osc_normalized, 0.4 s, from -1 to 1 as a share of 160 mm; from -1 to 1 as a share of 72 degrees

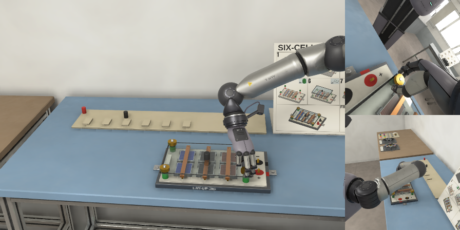R 420 -32 57, -3 -1 -100, -83 55 2, 29, tips 13 19 104, 20 61 105, 4 60 105, -8 36 47. Base. Camera -166 706 694, 68 -57 -45, -66 -75 -5

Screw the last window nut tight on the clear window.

[-0.008, 0.000, 0.003, 0.004, 0.002, 0.662, 0.24, 0.002, -0.007, 0.000, 0.001, -0.001, 0.006, 0.006, 0.005, 0.000, 0.000, -0.007, 0.045, 0.000, 0.000, 0.000]
